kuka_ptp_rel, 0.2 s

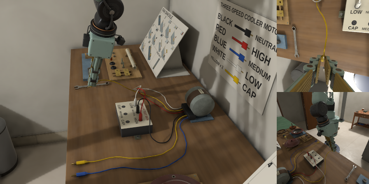R joints -36 41 109 35 36 10, 549 517 145, -22 26 -94, -8 -97 -25, 11. Torso joints 155. Camera 541 -390 651, 18 82 -54, 98 -21 1

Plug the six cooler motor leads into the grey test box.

PTP_REL {A1 -0.04, A2 -2.86, A3 4.81, A4 1.75, A5 -9.79, A6 -3.21}
GRIP(0.0)
